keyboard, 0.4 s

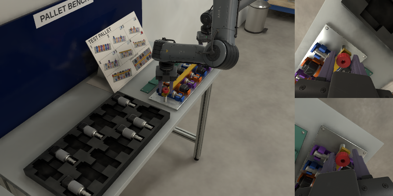R 323 867 1506, 1 100 1, 99 -1 16, 39. L 85 865 1143, 0 100 0, -100 0 8, 39. Base. Camera 948, 0 63 78, 100 0 0

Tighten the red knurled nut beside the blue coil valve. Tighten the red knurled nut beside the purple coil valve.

R> q12 x1 L> w1 q12 z7
